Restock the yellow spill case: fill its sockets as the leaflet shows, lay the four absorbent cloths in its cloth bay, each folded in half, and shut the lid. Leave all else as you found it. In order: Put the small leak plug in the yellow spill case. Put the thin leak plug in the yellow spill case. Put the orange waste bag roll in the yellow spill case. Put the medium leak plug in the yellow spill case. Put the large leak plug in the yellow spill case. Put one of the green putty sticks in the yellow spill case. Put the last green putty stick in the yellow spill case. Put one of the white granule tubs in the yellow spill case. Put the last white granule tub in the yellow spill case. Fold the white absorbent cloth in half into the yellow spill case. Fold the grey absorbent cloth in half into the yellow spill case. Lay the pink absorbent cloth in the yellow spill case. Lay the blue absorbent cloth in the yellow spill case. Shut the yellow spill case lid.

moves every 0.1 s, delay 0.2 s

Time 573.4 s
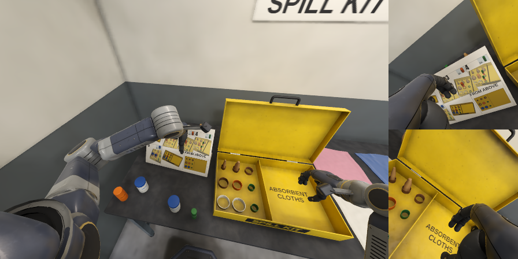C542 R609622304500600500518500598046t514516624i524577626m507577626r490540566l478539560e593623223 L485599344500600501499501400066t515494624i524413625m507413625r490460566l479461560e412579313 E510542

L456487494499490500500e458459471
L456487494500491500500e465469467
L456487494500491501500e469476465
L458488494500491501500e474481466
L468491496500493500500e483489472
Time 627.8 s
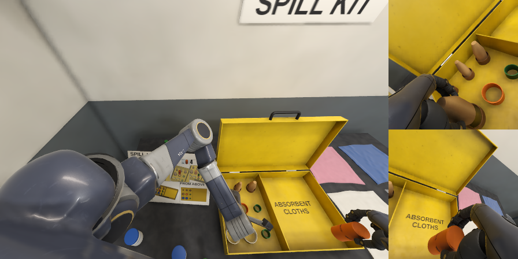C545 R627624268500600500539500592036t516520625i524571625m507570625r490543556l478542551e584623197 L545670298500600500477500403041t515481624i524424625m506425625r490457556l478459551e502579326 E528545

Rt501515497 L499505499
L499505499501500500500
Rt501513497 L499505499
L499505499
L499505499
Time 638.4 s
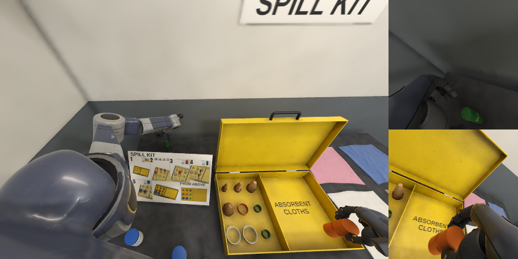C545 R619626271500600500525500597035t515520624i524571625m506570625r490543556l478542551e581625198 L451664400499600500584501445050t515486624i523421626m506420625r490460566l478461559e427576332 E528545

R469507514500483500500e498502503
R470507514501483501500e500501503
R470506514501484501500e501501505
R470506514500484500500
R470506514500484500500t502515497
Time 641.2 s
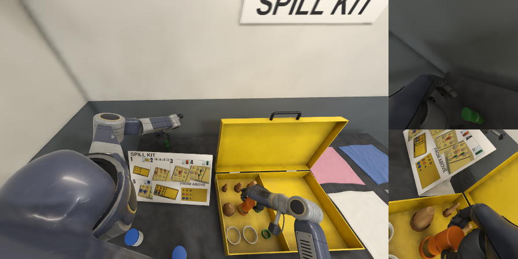C545 R565663298500600500436500577035t515520624i524571625m506570625r490543556l478542551e571630207 L451664399499600500584500445050t515486624i523421626m506420625r490460566l478461559e428576332 E528545

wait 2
R500502498
R500504498
R500505499
R500505499501500501500
R500505498
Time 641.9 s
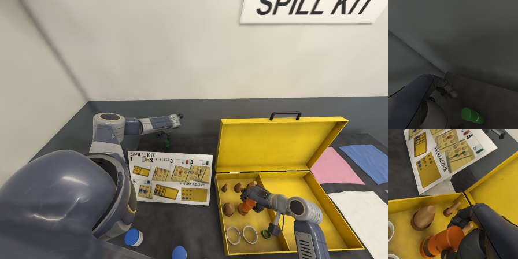C545 R565665298500600500436500577035t515520624i524571625m506570625r490543556l478542551e570630207 L451664399499600500584500445050t515486624i523421626m506420625r490460566l478461559e428576332 E528545

R500505498
R500505498
R500505499
R500505499
R500505498
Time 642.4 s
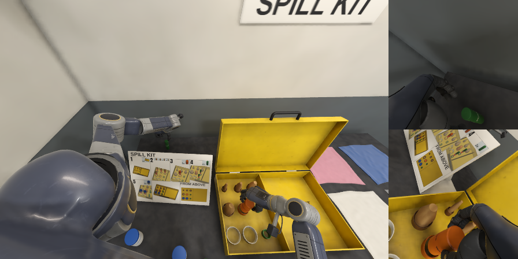C545 R565668298499600500436499577035t515520624i524571625m506570625r490543556l478542551e569631206 L451664399499600500584500445050t515486624i523421626m506420625r490460566l478461559e428576332 E528545

R500505498
R500505498
R501505498
R501505498
R500505498
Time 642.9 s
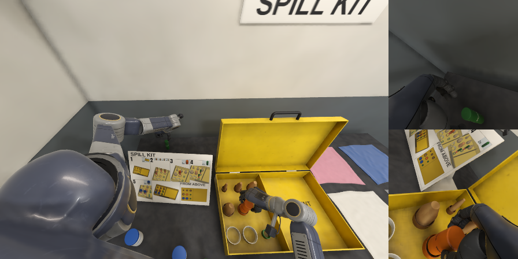C545 R566671298499600500436499577035t515520624i524571625m506570625r490543556l478542551e568631206 L451664399499600500584500445050t515486624i523421626m506420625r490460566l478461559e428576332 E528545

R499505499
R500505499
R500505498
R500504498
R500504498
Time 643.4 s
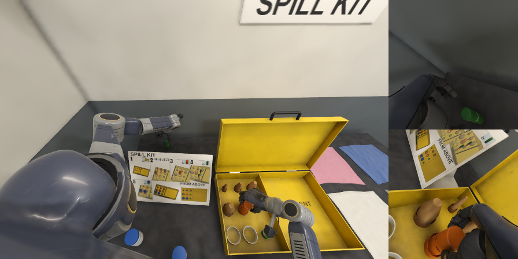C545 R566675298499600500436499577035t515520624i524571625m506570625r490543556l478542551e567631206 L451664399499600500584500445050t515486624i523421626m506420625r490460566l478461559e428576332 E528545

R500505498
R500505498
R500505498
R500505498
R500499498
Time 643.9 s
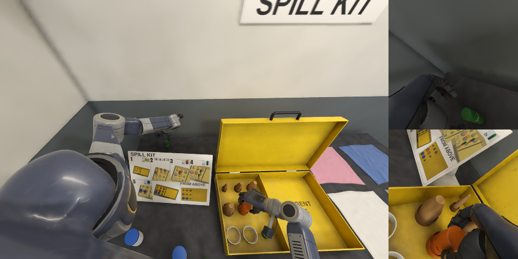C545 R565677298499600501436499577035t515520624i524571625m506570625r490543556l478542551e567631205 L451664400499600500584500445050t515486624i523421626m506420625r490460566l478461559e428576332 E528545

hold
Rt501517496
hold
hold
hold
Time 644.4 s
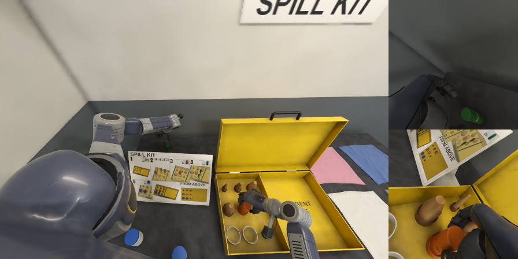C545 R565677298499600500436499577035t515520624i524571625m506570625r490543556l478542551e567631205 L451664399499600500584500445050t515486624i523421626m506420625r490460566l478461559e428576332 E528545

Rt501511498i499494499m500495499
R501500499t500503500i500498500m500499500
Rt500499500i500501500m500501500
Rt500498500i500502500m500502500
R500500498t500497500i500504500m500503500
Rt500496500i500505500m500505500
Rt500493500i500508500m500510500r500498504l500500503
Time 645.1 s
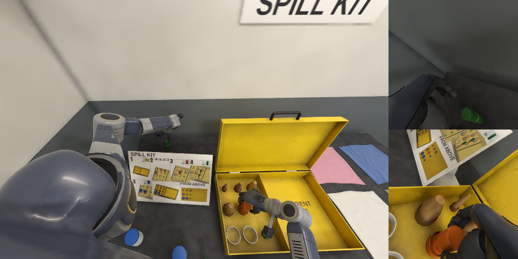C545 R566677298499600500436499577040t515518624i524573625m506572625r490543556l478542551e567631206 L451664400499600500584500445050t515486624i523421626m506420625r490460566l478461559e428576332 E528545

Ri500507500r500499504l500499503
Rr500497504l501498506
Rt500499500r500499505l500499503
Rl500500503
Rr500501503l500500502
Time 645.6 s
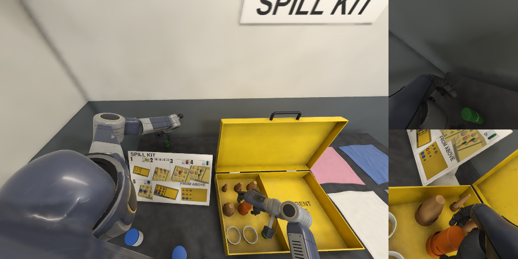C545 R566677298499600500436499577056t515511624i524582625m506582625r490540561l479540555e567631205 L451664400499600500584500445050t515486624i523421626m506420625r490460566l478461559e428576332 E528545

Rr500500502
Rr500500502
Rl500499501
R500497498
R500487498
R500474498l501500501
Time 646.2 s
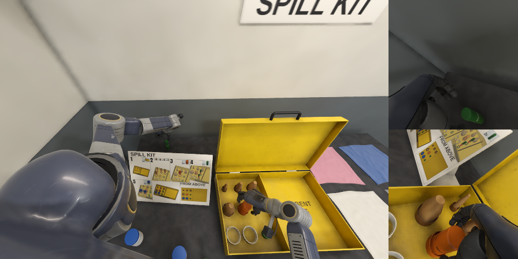C545 R566676298499600500436499577056t515511624i524582625m506582625r490540566l478539559e567631205 L451664400499600500584500445050t515486624i523421626m506420625r490460566l478461559e428576332 E528545

R500463498
R502457498
R505458496500502501500
R511464493499505501500
R521472488499509500500
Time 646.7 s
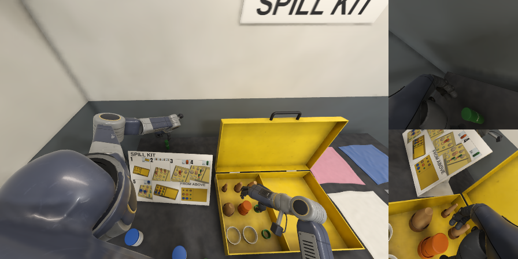C545 R567657298499600501437499578056t515511624i524582625m506582625r490540566l479539560e573630207 L451664399499600500584500445050t515486624i523421626m506420625r490460566l478461559e428576332 E528545

R529479484500512500500
R535484481500515500500
R537487479500516500500
R539488478500516500500e499498490
R539488479499517500500
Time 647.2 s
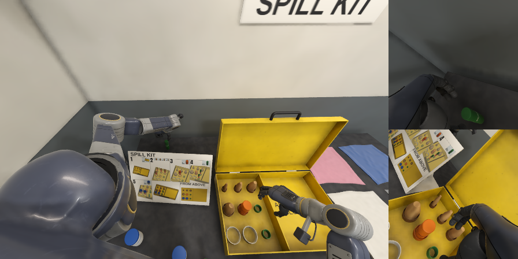C545 R583645289499600501458499591056t515511624i524582625m506582625r490540566l479539560e572630204 L451664400499600500584500445050t515486624i523421626m506420625r490460566l478461559e428576332 E528545

R539488479499517500500
R539488479500516500500
R539488479500516499500
R539489479499517499500
R538488479499517500500
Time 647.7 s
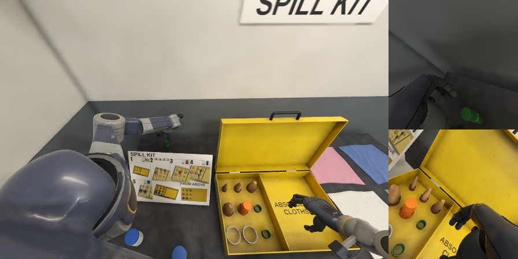C545 R602639279499600501485499599056t515511624i524582625m506582625r490540566l479539560e573628200 L451664400499600500584501445050t515486624i523421626m506420625r490460566l478461559e428576332 E528545

R536488481500515500500e515492490
R528491485500512500500
R518495490500508500500
R508498495
R501499498500501499500
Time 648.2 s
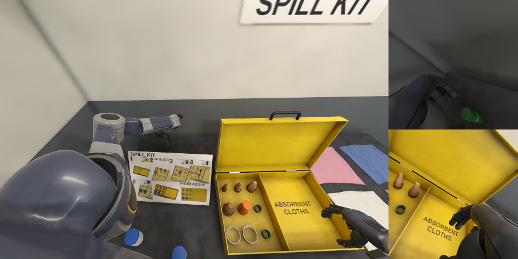C545 R621633270499600500514500599056t515511624i524582625m506582625r490540566l479539560e579625196 L451664400499600500584501445050t515486624i523421626m506420625r490460566l478461559e427576332 E528545

hold
hold
hold
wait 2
R499500500
hold
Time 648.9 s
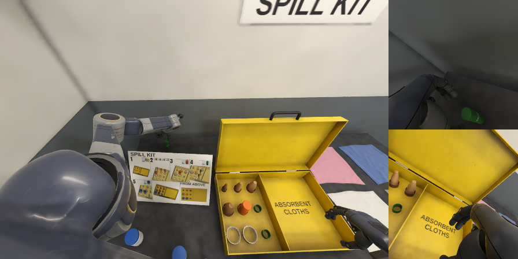C545 R622633269500600500515500599056t515511624i524582625m506582625r490540566l479539560e579625196 L451664400499600500584501445050t515486624i523421626m506420625r490460566l478461559e428576332 E528545

R500500499
hold
Lt500499500i500501500m500501500
L500503499t500497500i500502500m500502500
L500510499t500492499i500504499m500504499r500500498l501500499
L501518499t500497500i500502500m500502500r499500500l501500500
L501524499t500501500
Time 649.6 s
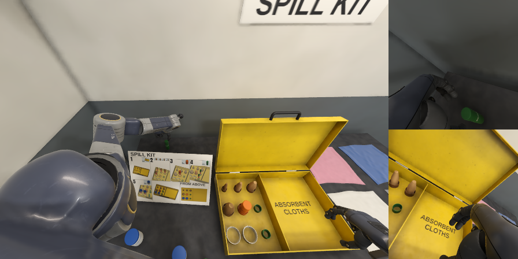C545 R622633270500600500515500599056t515511624i524582625m506582625r490540566l479539560e579625196 L451665400499600500584501445048t515484624i523422626m506421625r490460566l478461559e428578332 E528545

L501526499i500499500r500500501l500500501
L501526499
L501521499e513511501
L500514499
L500508499
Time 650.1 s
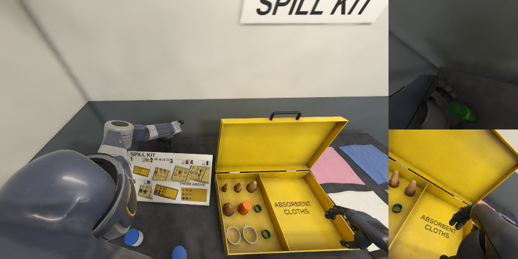C545 R622633270500600500515500599056t515511624i524582625m506582625r490540566l479539560e579625196 L452679399499600500584500445046t515484624i523423625m506423625r490460566l479461559e434586332 E528545

hold
hold
Lt500499500m500501500
Lt500491500i500509500m500509500
Lt500488500i500511500m500512500
Lt500488500i500511500m500512500
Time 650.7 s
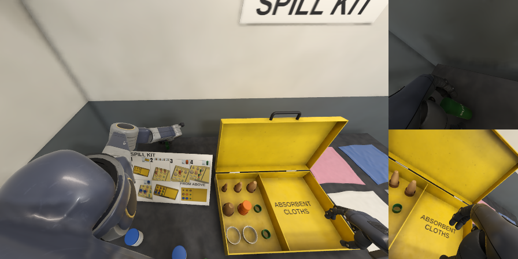C545 R622633270500600500515500599056t515511624i524582625m506582625r490540566l479539560e579625196 L452682400499600500584501445043t515482624i523424625m506425625r490460566l479461559e436587332 E528545

Lt500490500i500510500m500506500
Lt500498500i500504500m500506500
Lt500502500i501500500m500502500
Lt500496498i500501499m500503498r500500499
Lt501489497i499504499m500504498r500500497l500500497
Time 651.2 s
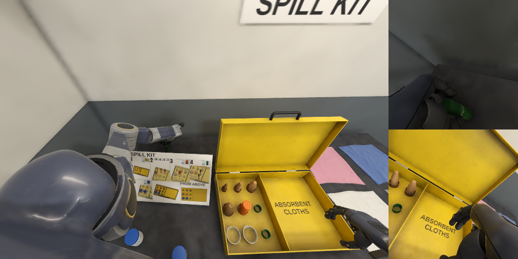C545 R622633270500600500515500599056t515511624i524582625m506582625r490540566l479539560e579625196 L452682400499600500584501445021t515473625i524436625m506437626r490460566l479461559e436587332 E528545

Lm500503498l501500497
Lt500493499i499503499r500500497
Lt500493498i499504498m500504498r500500497l501499498
Ll500500498
Lt501491498i500505499m500505499r500500497l500500498
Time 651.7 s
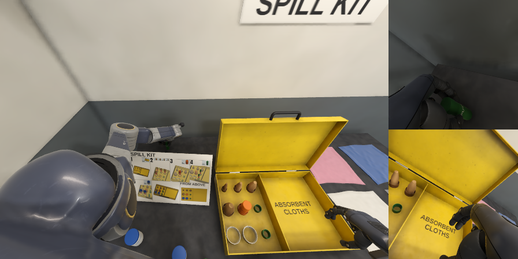C545 R622633270500600500515500599056t515511624i524582625m506582625r490540566l479539560e579625196 L452682400499600500584501445019t515471624i523436625m506437625r490460563l479461557e436587332 E528545

Lr500500497l500500498
hold
Lt500491498r500499497l500499498
hold
L500487498
L500469498r499499499l500499499
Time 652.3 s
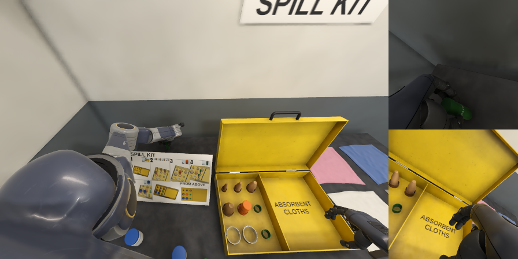C545 R622633270500600500515500599056t515511624i524582625m506582625r490540566l479539560e579625196 L452682400499600500584501445019t515471624i524436625m506437626r491460558l479460553e436587332 E528545

L500454498e482473502
L501447497e482467502
L501445497t501489497i499505499m500506498r500498499l500499499e484468501
L501445497t501488496i499506498m500506497e487470500
L501444497t501487496m500507497e489470499
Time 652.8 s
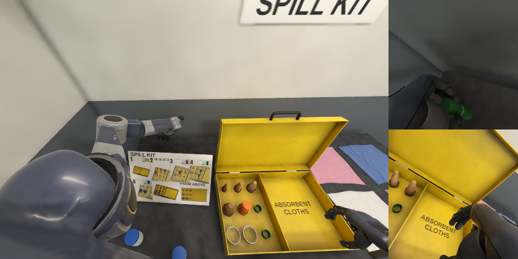C545 R622633270500600500515500599056t515511624i524582625m506582625r490540566l479539560e579625196 L452661399499600501584501445019t515471624i524436625m506437626r490459557l478458552e426573332 E528545

L501444497t501486496i499507498m500508497e489470497
L501445497e492470498
L501445497e495470497
Re502498499 L501444497e496471496
L501445497e496473495
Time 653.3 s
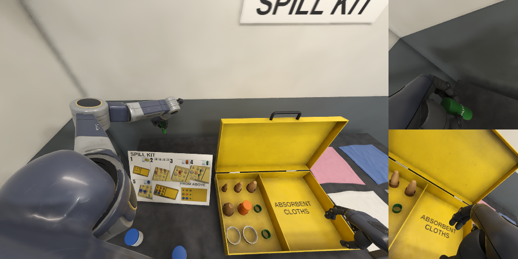C545 R622633270500600500515500599056t515511624i524582625m506582625r490540566l479539560e580625196 L453630398499600501584501445018t515470624i524437625m507438625r490457556l478458551e420555330 E528545

L503450493500502500500e498473495
L507459485500504500500e495481493
L513471475499507500500e492494493
L519483465499510500500e489501492
L522492458500513500500e488501491
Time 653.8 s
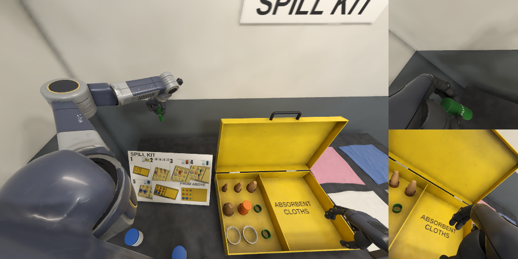C545 R622633270500600500515500599056t515511624i524582625m506582625r490540566l479539560e580625195 L455604393499600501581501441018t515470624i524437625m507438625r490457556l478458551e417544326 E528545

L525497453500515500500e491497492
L526499451500515500500e494496494
L526500451500515500500e497498497
L527501451499515500500e500506502
L527501451499515499500
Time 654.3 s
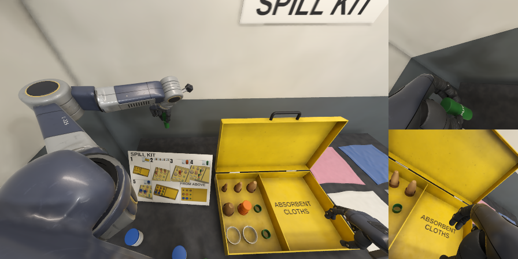C545 R622633270500600500515500599056t515511624i524582625m506582625r490540566l479539560e580625195 L467601372499600501565501424018t515470624i524437625m507438625r490457556l478458551e412544323 E528545

L527500451499515499500
L527500451499515500500
L528501451499516500500
L529502452499516500500t502486496i498507498
L531505457499515500500e540499524
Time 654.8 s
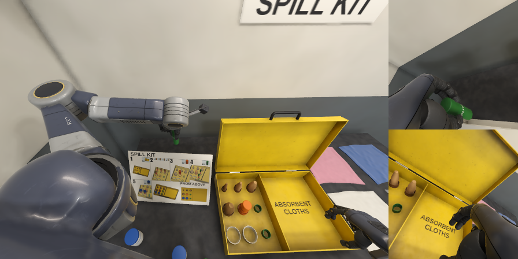C545 R622633270500600500515500599056t515511624i524582625m506582625r490540566l479539560e580625196 L483601343499600501538501407018t515470624i524437625m507438625r490457556l478458551e418546328 E528545

L535510464499515500500e550489522
L540515472499515500500e556482518
L545519479499515500500e559488514
L547522483499515499500e555501511
L547523485499514499500e553512507
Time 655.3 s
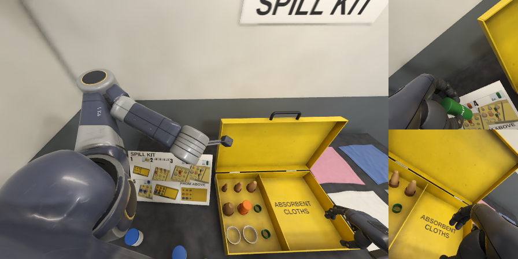C545 R622633270500600500515500599056t515511624i524582625m506582625r490540566l479539560e580625196 L500606324499600501512501401018t516470624i524437625m507438625r490457556l478458551e440542338 E528545

L546523485500514500500e550516505
L546523485500515500500e546516501
L546523486500515499500e541516497
L546523486500515499500e536515496
L546523485499515499500e534515493
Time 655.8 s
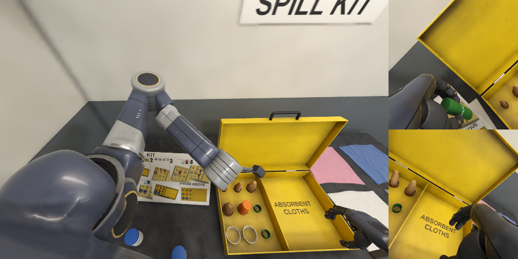C545 R622634270500600500515500599056t515511624i524582625m506582625r490540566l479539560e579625196 L527619316499600500484500401018t516470624i524437625m507438625r490457556l478458551e470547341 E528545

L546523486500515499500e533515491
L546523486500515499500e531515490
L546522486500514499500e530516489
L546523487500513500500e528516487
L545525487500513499500e528517484
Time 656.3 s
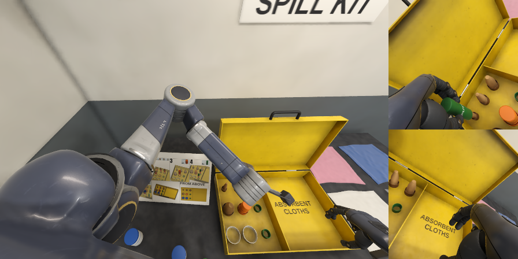C545 R622633270500600500515500599056t515511624i524582625m506582625r490540566l479539560e579625196 L555633307499600500454500411018t516470624i524437625m507438625r490457556l478458551e493557335 E528545

L543527487500511499500e527519482
L540529488500508499500e526520480
L532534491500506499500t500486496i499507498e522522480
L522540494500504499500e515527482
L511540497e510526485
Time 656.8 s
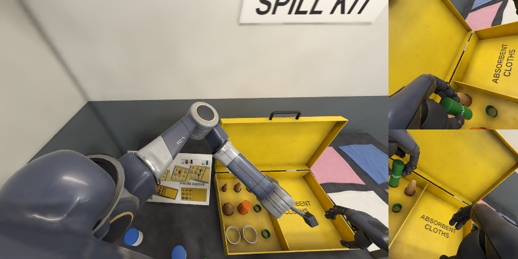C545 R622633270500600500515500599056t515511624i524582625m506582625r490540566l479539560e579625196 L580649300499600501437500422018t516470624i524437625m507438625r490457556l478458551e508567324 E528545

L503536500e506523488
L499524501
L498509500
L498501500
hold
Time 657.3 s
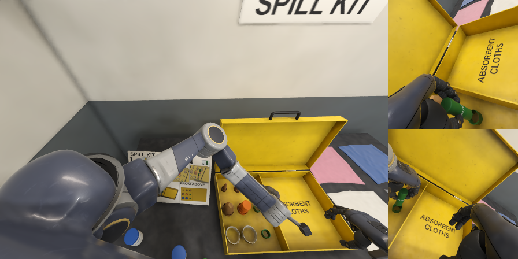C545 R621633270500600500515500599056t515511624i524582625m506582625r490540566l479539560e579625196 L584667299499600500435500424018t515470624i524437625m507438625r490457556l478458551e511577318 E528545

hold
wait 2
L498499501
hold
L498499500
hold
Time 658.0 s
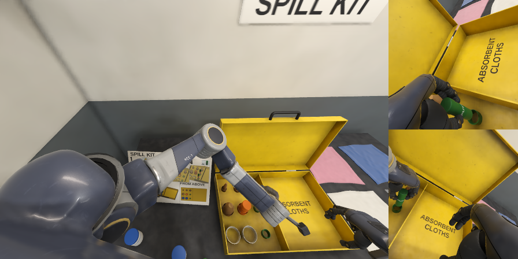C545 R622633270500600500515500599056t515511624i524582625m506582625r490540566l479539560e579625196 L584667299499600500435500424018t515470624i524437625m507438625r490457556l478458551e511578319 E528545

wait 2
L498501499
L498504499500500499500
L498505499
L498505500
L498505500500500499500
L497505499
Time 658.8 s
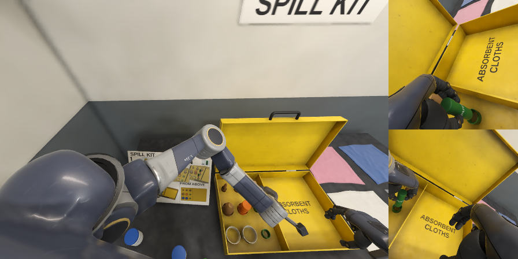C545 R621633270500600500515500599056t515511624i524582625m506582625r490540566l479539560e579625196 L584669299500600500436500424018t515470624i524437625m507438625r490457556l478458551e511579318 E528545

L497505499501500499500
L498504500
L499504499500500499500
L499505499
L498505499
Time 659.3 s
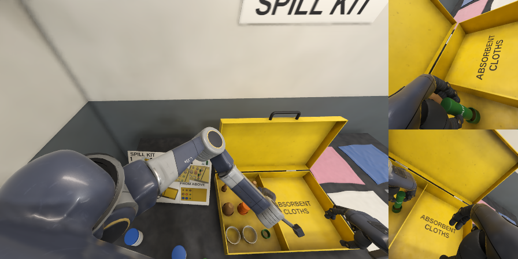C545 R622633270500600500515500599056t515511624i524582625m506582625r490540566l479539560e579625196 L583672299501600501435502424018t515470624i524437625m507438625r490457556l478458551e511581318 E528545

L498504500
L499504500e502500498
L499505500
L499505499
L498505499
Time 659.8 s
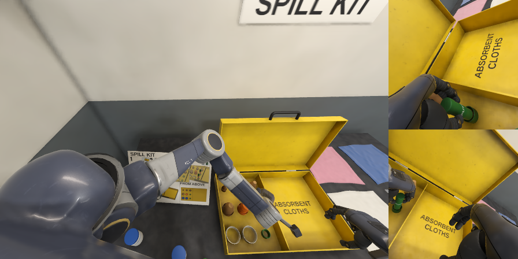C545 R622633270500600500515500599056t515511624i524582625m506582625r490540566l479539560e579625196 L583675299502600501436502424018t515470624i524437625m507438625r490457556l478458551e511582317 E528545

L498504500
L498504500
L499505499
L499505499
L499504500
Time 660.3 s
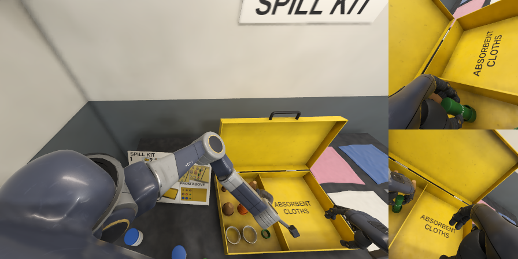C545 R622633270500600500515500599056t515511624i524582625m506582625r490540566l479539560e579625196 L583678299502600501436502424018t515470624i524437625m507438625r490457556l478458551e511585316 E528545

L498504500
L498504499
Lt500487497i499507498m499507497
L498499500
hold
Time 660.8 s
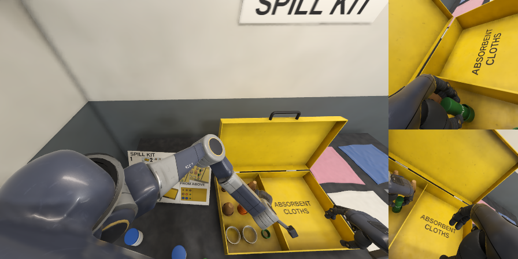C545 R622633270500600500515500599056t515511624i524582625m506582625r490540566l479539560e579625196 L584680299502600501436502424018t515470624i524437625m506438625r490457556l478458551e511586315 E528545

L499500500
hold
hold
hold
Lt500493498i500504499m500504499
Lt500499500i500501500m500501500
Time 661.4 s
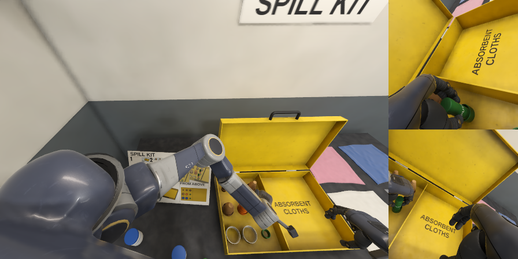C545 R622633270500600500515500599056t515511624i524582625m506582625r490540566l479539560e579625196 L584680299502600501436502424018t515470624i524437625m506438625r490457556l478458551e511586315 E528545

Lt500501500i500499500m500499500
Lt500503500i500497500m500497500
L498500499t500503500i500496500m500496500
Lt500507500i500492500m500491500r500501502l500501501
Lt500507500i499492500m500490500r500502504l500501502
Lt500506500r500503505l501502505
